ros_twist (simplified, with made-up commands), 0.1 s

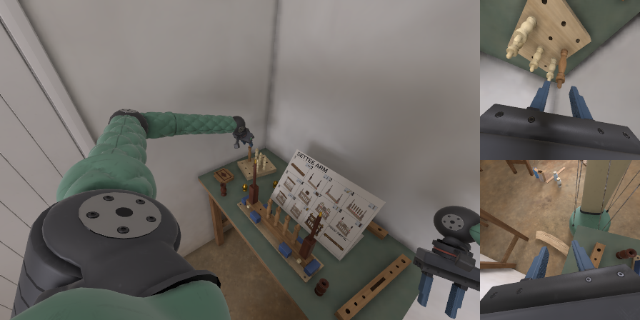R 590 -131 248, -62 -26 -74, -39 92 0, 46. L 822 780 178, 52 12 -85, -23 97 0, 38. Base. Camera 122 70 834, 53 59 -62, 74 -67 0

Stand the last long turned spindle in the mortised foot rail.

right_twist: {linear: {x: 0.000, y: 0.000, z: 0.000}, angular: {x: 0.00, y: 0.00, z: 0.00}}
right_gripper: {position: 0.046}
left_twist: {linear: {x: 0.054, y: 0.016, z: -0.086}, angular: {x: 0.00, y: 0.00, z: 0.00}}
left_gripper: {position: 0.038}
cmd_vel: {linear: {x: 0.000, y: 0.000}, angular: {z: 0.00}}
